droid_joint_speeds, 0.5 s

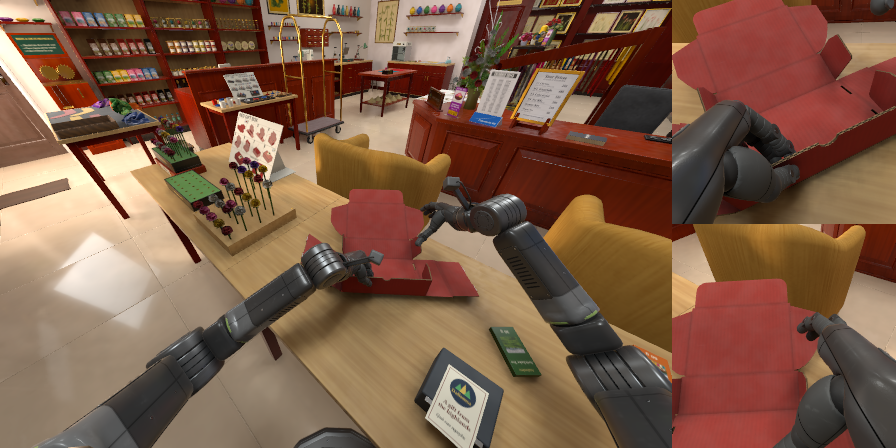R joints 45 39 -27 98 47 -70 63, 593 -219 977, 17 58 -80, 93 -36 -6, 96, tips 15 -36 106, 21 129 107, 4 130 108, -13 131 104, -31 125 83. L joints 43 13 -53 102 25 -73 63, 475 -76 881, -6 -44 -90, -99 13 1, 0, tips 16 -41 124, 23 -53 125, 4 -52 124, -13 -50 122, -28 -50 109. Torso joints 299. Base. Head 2 38. Camera 97 1 1400, 77 2 -64, 3 -100 0

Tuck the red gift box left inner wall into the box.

[0.00, 0.00, 0.00, 0.00, 0.00, 0.00, 0.00, 0.00, 0.000, 0.000, 0.000, 0.000, 0.000, 0.000, 0.000, 0.000, 0.000, 0.000, 0.000, 0.000, 0.000, 0.000, 0.000, -0.10, 0.05, -0.08, 0.00, -0.15, 0.19, 0.03, 1.00, -0.002, 0.000, 0.002, 0.000, 0.000, 0.000, 0.000, 0.000, 0.000, 0.002, 0.002, -0.002, 0.000, 0.000, 0.000, -0.001, 0.000, 0.000, 0.000, 0.00, 0.00]
